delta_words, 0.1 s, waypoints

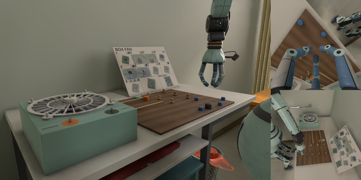R 335 156 808, -1 100 -1, -58 -2 -81, 24, tips 0 -20 147, 17 10 146, -17 10 146. Base. Camera 255, 0 22 98, 100 2 0

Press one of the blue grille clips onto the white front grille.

R right 66 down 17 away 37 cw 6 tipright 1 open 1t500500500i501500500m500500500 B500501500
